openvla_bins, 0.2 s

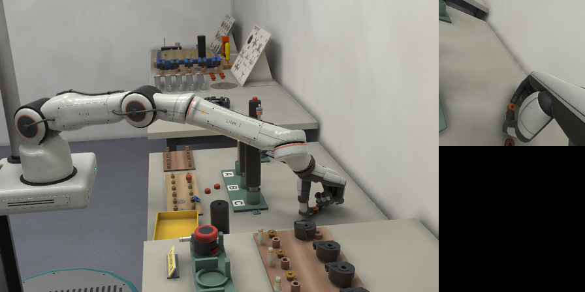R 283 196 1458, 5 93 37, 78 -27 57, 6, tips 25 45 155, 25 84 157, 9 61 105, -14 57 94, -30 56 84. Base. Camera 701, -3 -94 -35

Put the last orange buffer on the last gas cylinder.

128 128 128 128 128 128 6 128 128 126 128 128 126 128 128 126 128 128 126 128 128 127 128 128 128
